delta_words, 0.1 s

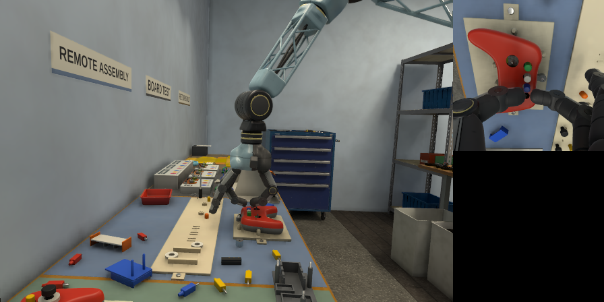R 67 245 811, -2 100 0, -100 -2 5, 6, tips 0 -17 157, 30 95 176, 0 13 159, -30 95 176. Camera 1103, 0 11 99, 100 -3 0

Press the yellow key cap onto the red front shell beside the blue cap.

R left 7 up 11 away 14 ccw 2 open 7t500497500i500520488m500504500r500517491
